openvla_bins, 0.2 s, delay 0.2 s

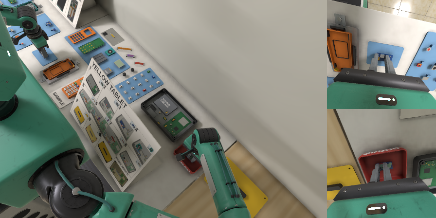R 117 201 971, -12 49 87, -66 -69 30, 11. L -578 -268 1133, -12 49 87, -66 -69 30, 20. Base. Camera 948, 11 -48 -87

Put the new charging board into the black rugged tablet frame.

128 128 128 128 128 128 0 128 128 128 128 128 128 0 128 128 128
